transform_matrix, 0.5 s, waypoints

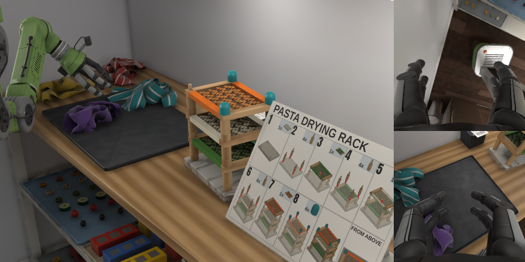R 527 -136 170, 45 -53 -71, -76 -65 1, 45, tips 18 -30 147, 18 30 147, -18 30 147, -18 -30 147. L 246 437 68, 0 0 -100, 0 -100 0, 126, tips 18 74 147, 18 -74 147, -18 -74 147, -18 74 147. Base. Camera -744 -1438 803, 73 55 -41, 58 -81 -5
right matrix: 0.472 -0.758 0.451 0.527 -0.537 -0.653 -0.535 -0.136 0.700 0.010 -0.714 0.170; gripper: 0.045; thumb: 0.018 -0.030 0.147; index: 0.018 0.030 0.147; middle: -0.018 0.030 0.147; ring: -0.018 -0.030 0.147
left matrix: 1.000 0.000 -0.002 0.246 0.000 -1.000 0.000 0.437 -0.002 0.000 -1.000 0.068; gripper: 0.126; thumb: 0.018 0.074 0.147; index: 0.018 -0.074 0.147; middle: -0.018 -0.074 0.147; ring: -0.018 0.074 0.147
base: 0.000 0.000 0.000

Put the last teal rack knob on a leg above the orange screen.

right matrix: 0.457 -0.753 0.473 0.565 -0.521 -0.658 -0.543 0.030 0.721 0.002 -0.693 0.079; middle: -0.018 0.030 0.146
left matrix: 1.000 0.000 -0.001 0.246 0.000 -1.000 -0.001 0.438 -0.001 0.001 -1.000 0.068
